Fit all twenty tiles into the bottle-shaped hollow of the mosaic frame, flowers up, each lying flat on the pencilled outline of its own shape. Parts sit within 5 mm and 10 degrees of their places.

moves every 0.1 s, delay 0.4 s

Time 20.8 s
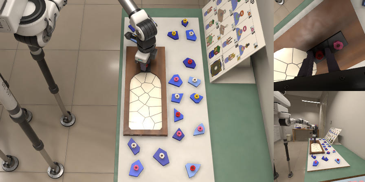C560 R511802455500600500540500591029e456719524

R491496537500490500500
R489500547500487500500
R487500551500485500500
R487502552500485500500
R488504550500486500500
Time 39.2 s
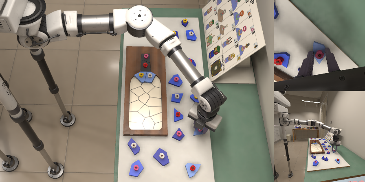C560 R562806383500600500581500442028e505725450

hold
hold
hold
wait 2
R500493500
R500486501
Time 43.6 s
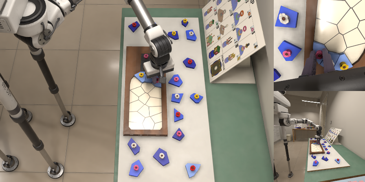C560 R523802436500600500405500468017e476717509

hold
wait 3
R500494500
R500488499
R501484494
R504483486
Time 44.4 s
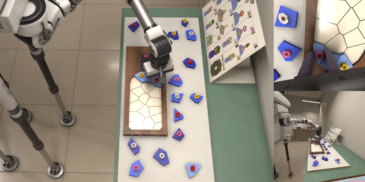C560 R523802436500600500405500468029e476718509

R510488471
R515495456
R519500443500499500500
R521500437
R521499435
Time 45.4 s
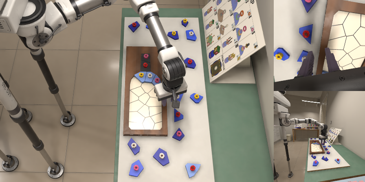C560 R533795403499600500406499467029e495717484

R521501435
R520503438
R516510450
R512515464
R508514480
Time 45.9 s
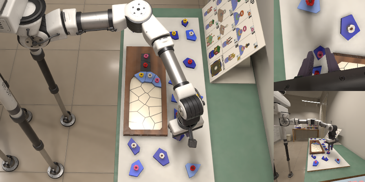C560 R543795368499600500406500466029e505721448

R505509492
R503505499
hold
hold
hold
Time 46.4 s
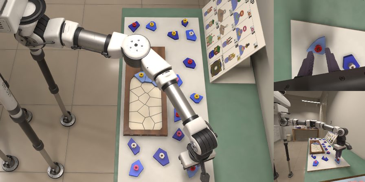C560 R550800344499600500406500466029e502728419

hold
R500505501
R500510501
R499511501
R500509500
R500506500
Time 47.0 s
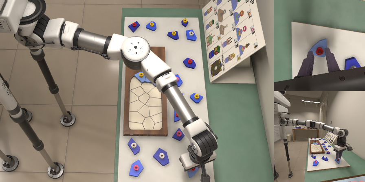C560 R551802344500600500406500466029e501728419

hold
R500500500
R500499500500500500472
hold
R500500500
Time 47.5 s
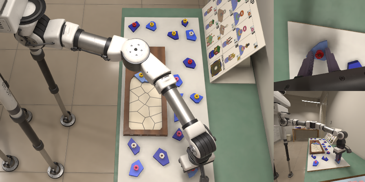C560 R550806344500600500406500466029e501731419

hold
hold
hold
hold
hold
R500494500
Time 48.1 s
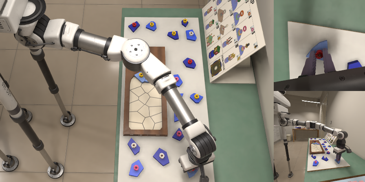C560 R550806344500600500406500466017e501731419

R500486500
R498475504500503500500
R494469509500508500500
R488476522500518500500
R481487534500528501500
R475496545501536501500
R471499551501542501500
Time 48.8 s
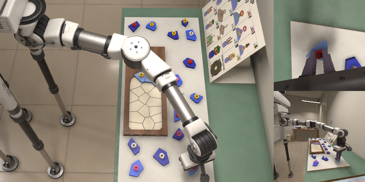C560 R550800345500600500405500467016e502728421

R469501553501545501500
R469501554501545501500
R469502554501545502500
R469501554501545502500
R469501553501545501500
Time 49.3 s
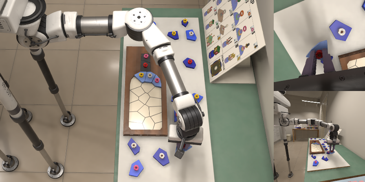C560 R540793364501600500402501521016e505720447

R469501553500545501500e476499553
R469501554501545501500e472500552
R469501554501545501500e467497552
R469501554501546501500
R469501553501545502500
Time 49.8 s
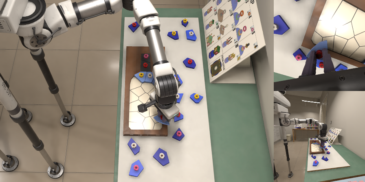C560 R524793392501600500450501587016e498717478

R472502548500541501500
R476504542500536501500
R483507530501525501500
R490510517501514501500
R496509507500506500500
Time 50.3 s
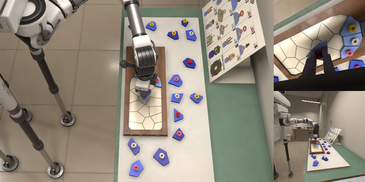C560 R508793421501600500532500595016e479715506

R499506502500502500500
R500503500
hold
hold
hold
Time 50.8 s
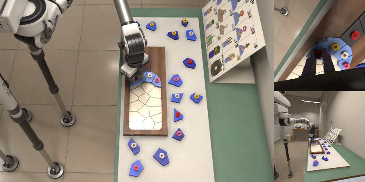C560 R500797435500600500566500575017e467715517

hold
R500501500
R500503500
R500505500
R500506500
R500506500
R499505500
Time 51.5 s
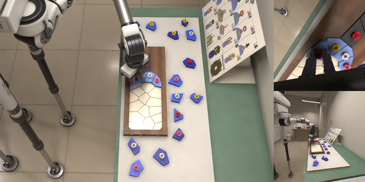C560 R500798435500600500567500575017e467716516

R499504500
hold
R500502501
hold
hold
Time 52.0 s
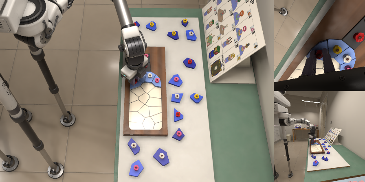C560 R500801435500600500567500575017e467717516

hold
R500500500500500500512
hold
hold
hold
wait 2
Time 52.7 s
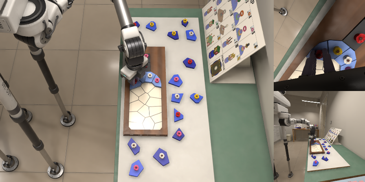C560 R500802435500600500567500575017e467718516

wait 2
R500495500
R500489500
R501485506500498500500
R503484514500495500500
R507489530500489500500
R511496546500483500500e465498519
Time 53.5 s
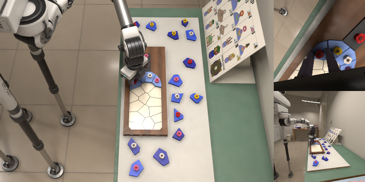C560 R500801435500600500567500575029e467717516

R514500558500479500500e459502521
R516500564500477500500
R516500567500476500500
R516500567500476500500
R516500567500476500500
